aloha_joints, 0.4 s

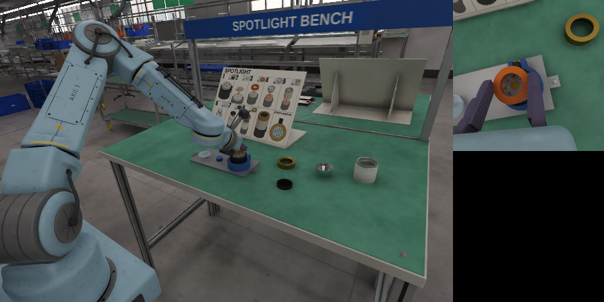R joints -36 51 -58 126 -25 -57 -104, 615 -57 88, 78 -4 -62, -6 -100 0, 46. Torso joints 521. Base. Camera 1 -463 457, 70 54 -46, 58 -81 -8
[-0.622, 0.886, -1.016, 2.195, -0.429, -0.990, -1.819, 0.65, 0.521, 0.000, 0.000, 0.000]

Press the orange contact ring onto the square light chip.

[-0.624, 0.902, -1.012, 2.200, -0.399, -1.002, -1.832, 0.51, 0.521, 0.000, 0.000, 0.000]
